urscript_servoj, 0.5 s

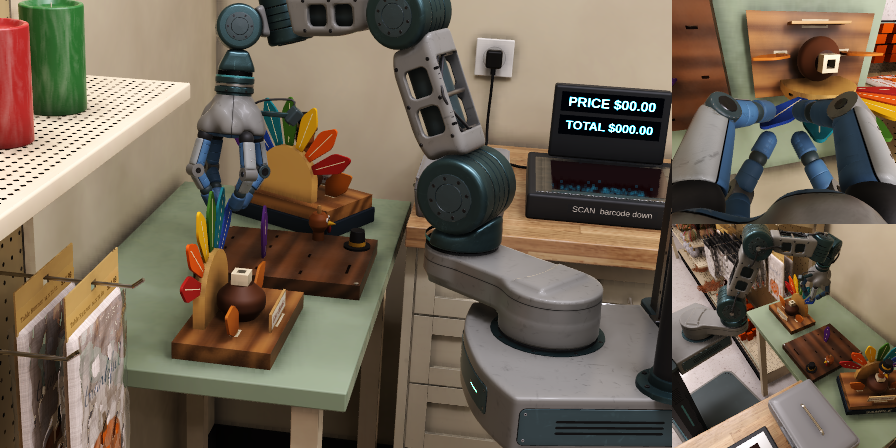R joints 51 -15 17 91 -42 73 -27, 512 -257 181, 5 21 -98, 85 50 15, 31, tips 0 -25 158, 25 0 157, 0 25 157, -25 0 157. Torso joints 582. Camera 461 1396 721, -7 -94 -33, -100 6 4
servoj([0.8917, -0.2614, 0.3010, 1.5801, -0.7343, 1.2710, -0.4683])
rq_move(206)
set_thumb([0.000, -0.025, 0.158])
set_index([0.025, 0.000, 0.157])
set_middle([0.000, 0.025, 0.157])
set_ring([-0.025, 0.000, 0.157])
set_torso([0.582])

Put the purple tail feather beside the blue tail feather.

servoj([0.9227, -0.5331, 0.1257, 1.7172, 0.1111, 1.2008, -1.0464])
rq_move(208)
set_thumb([0.000, -0.024, 0.158])
set_index([0.024, 0.000, 0.158])
set_middle([0.000, 0.024, 0.158])
set_ring([-0.024, 0.000, 0.158])
